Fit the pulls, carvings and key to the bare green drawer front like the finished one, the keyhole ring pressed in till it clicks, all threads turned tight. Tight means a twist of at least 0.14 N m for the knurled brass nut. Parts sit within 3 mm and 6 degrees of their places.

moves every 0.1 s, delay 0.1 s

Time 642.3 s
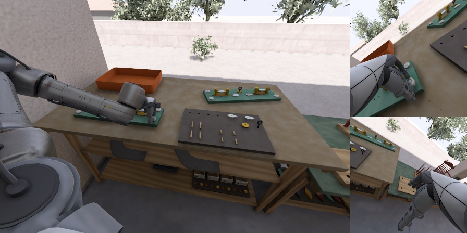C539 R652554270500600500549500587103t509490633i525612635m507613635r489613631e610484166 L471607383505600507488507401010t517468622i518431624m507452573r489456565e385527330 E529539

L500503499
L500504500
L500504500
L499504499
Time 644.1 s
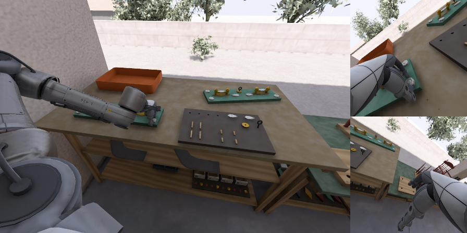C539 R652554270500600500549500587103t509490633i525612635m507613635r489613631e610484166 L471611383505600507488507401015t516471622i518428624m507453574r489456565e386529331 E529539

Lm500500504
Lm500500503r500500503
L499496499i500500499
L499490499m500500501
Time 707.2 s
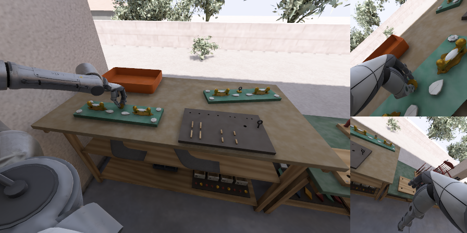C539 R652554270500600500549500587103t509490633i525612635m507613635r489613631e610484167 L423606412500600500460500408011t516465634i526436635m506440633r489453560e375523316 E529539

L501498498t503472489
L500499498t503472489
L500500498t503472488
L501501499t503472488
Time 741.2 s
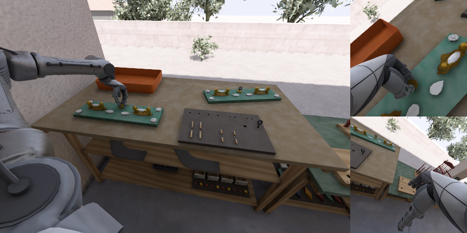C539 R652554270500600500549500587103t509490633i525612635m507613635r489613631e610484166 L423607414497595470461471412011t516466634i525437635m506440633r489453560e384526328 E529539

L500502499t502473489
L500502499t502473489
L500502499t502473489
Lt502473489
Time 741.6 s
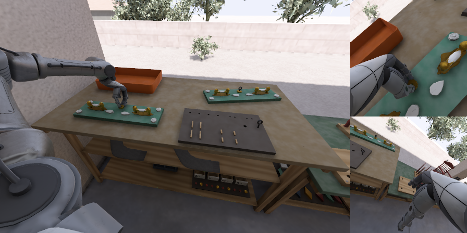C539 R652554270500600500549500587103t509490633i525612635m507613635r489613631e610484166 L423608414497595470461471412011t516466634i525437635m506440633r489453560e384526328 E529539

Lt502473489
Lt502473489
Lt502473489
Lt501479493i499509497m500506497
Lt500493498i500503499m500502499
Lt500501500i500499500m500499500
hold
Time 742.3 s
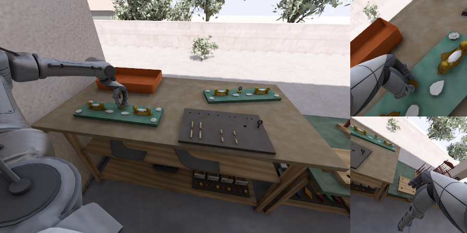C539 R652554270500600500549500587103t509490633i525612635m507613635r489613631e610484166 L422608414497595470461471412012t516467634i526437635m506440633r489453560e384526328 E529539

Lt500501500i499499500m500499500
Lt500501500i500498500m500499500
Lt500503500i500496500m500497500
Lt499506500i500491501m500490501r500502503
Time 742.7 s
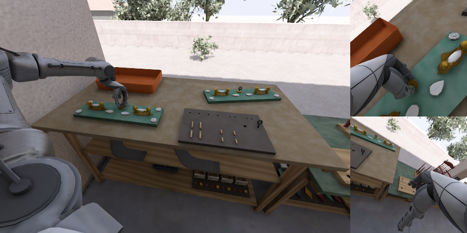C539 R652554270500600500549500587103t509490633i525612635m507613635r489613631e610484166 L422608414497595470461471412015t516468634i525435635m506438634r489453560e384526328 E529539

Li500488501m500488501r500503507
Li501487501r500503507
L500500499i501488501m500494501r500501506
Li501490501m501495502r500500504
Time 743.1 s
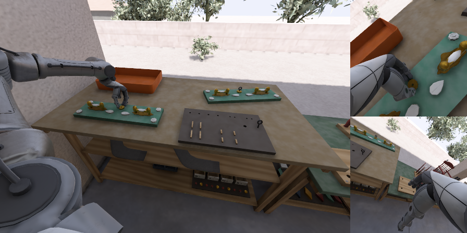C539 R652554270500600500549500587103t509490633i525612635m507613635r489613631e610484167 L422608414497595470461471412030t515473634i525427634m506428634r489456567e384526328 E529539

Li501490501m501495502r500500503
hold
Lm500495502
L501499500i501492502
L501496500m500494502
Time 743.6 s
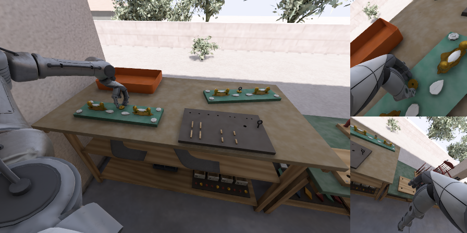C539 R652554270500600500549500587103t509490633i525612635m507613635r489613631e610484167 L422608414497595470461472412032t515474634i525424634m507427635r489456571e384526328 E529539

L500492499503500499500i501495502
L500489498507500498500i501498501m500498501
L499487496511500498500i500506499m500503499
L499488496514499497500i499507499m500504499
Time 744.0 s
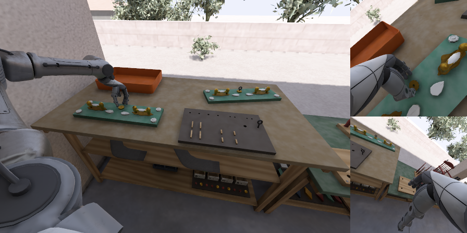C539 R652554270500600500549500587103t509490633i525612635m507613635r489613631e610484166 L423604414499597477461478411038t515474634i526418637m507421637r489456571e380525323 E529539

L499489496515499497500i499506499
L500490496514500497500
L500493497509500498500
L500496498504500499500
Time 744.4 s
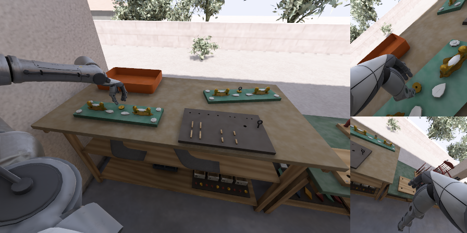C539 R652554270500600500549500587103t509490633i525612635m507613635r489613631e610484167 L423600413502600497461498408033t515474634i525425635m507425636r489456571e375523315 E529539

hold
hold
hold
hold
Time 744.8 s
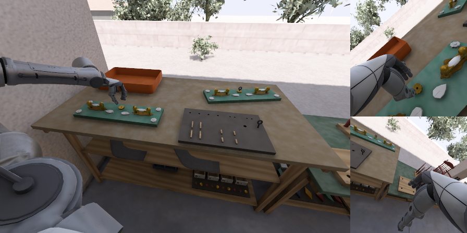C539 R652554270500600500549500587103t509490633i525612635m507613635r489613631e610484166 L422600413503600499461500408033t515474634i525425635m507425636r489456571e375523315 E529539

Lt500497500i501495501m500499500
Lt502485500i502476500m500487503r500501507
Lt508457492i503451492m500454502r498491536
Lt513435475i502434473m499435491r495447557
Lt513441468i501450473m498436477r492399532
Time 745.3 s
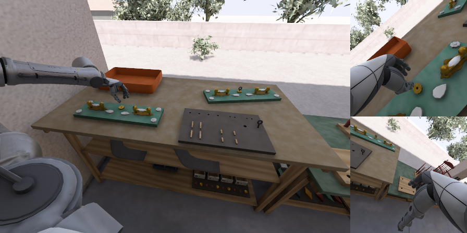C539 R652554270500600500549500587103t509490633i525612635m507613635r489613631e610484166 L422600413503600499461500408040t522432627i529373627m507379638r487444613e375523315 E529539

Lt509463473i500477483m498462479r494401493
Lt504486487i500492492r498443474
Lt501497497i499500500m499498498
Lt499507503i493523518m499525515r500505505
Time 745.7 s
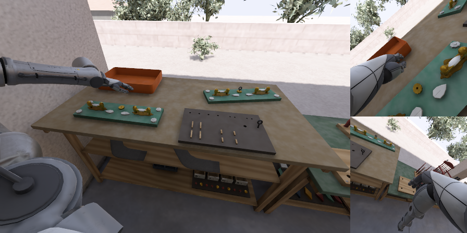C539 R652554270500600500549500587103t509490633i525612635m507613635r489613631e610484166 L423600414503600499461500408036t530396602i528348608m505341617r481345607e375523315 E529539

Lt496522500i489559531m499575515r502549524
Lt494541492i492586522m501601477r506596505
Lt494546486i498573506m503576449r507594461
Lt497529484i501540498m502531454r505554445
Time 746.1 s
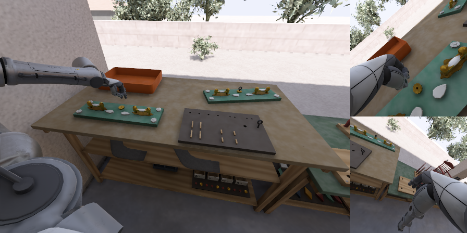C539 R652554270500600500549500587103t509490633i525612635m507613635r489613631e610484166 L422600413503600499461500408000t523439600i517428639m505447602r487443610e375523315 E529539

Li501515497r502514465
Lt500503496m500501493
Lt500502498i500504499m500500497r500500494
L500501498502500499500t500502498i500503499
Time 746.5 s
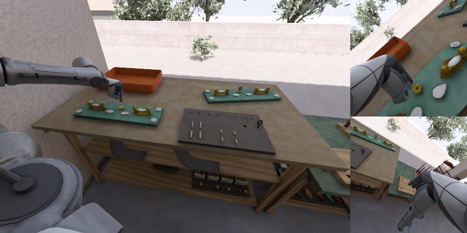C539 R652554270500600500549500587103t509490633i525612635m507613635r489613631e610484166 L422600413503600499461500408000t522451589i518446635m506453580r489457574e375523315 E529539

L499503497504500497500i500502499
L497507495508499495500t500501498
L495510494511499493500
L497510495511500493500i500502500
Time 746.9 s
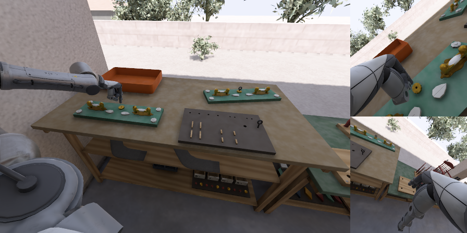C539 R652554270500600500549500587103t509490633i525612635m507613635r489613631e610484166 L422603413509599509462512408000t522452587i519448634m507453580r489457571e372523311 E529539

L499509496508500495500
L502510494504501497500i500501500
L501507495i500499500
hold
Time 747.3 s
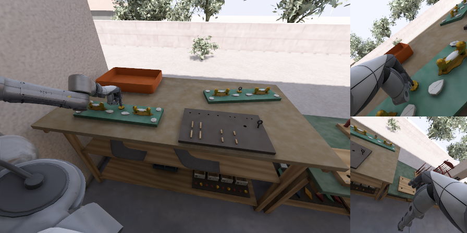C539 R652554270500600500549500587103t509490633i525612635m507613635r489613631e610484166 L422607411514598516462520410000t522453587i519449634m507453580r489457571e371523310 E529539

hold
Li500498501
hold
hold
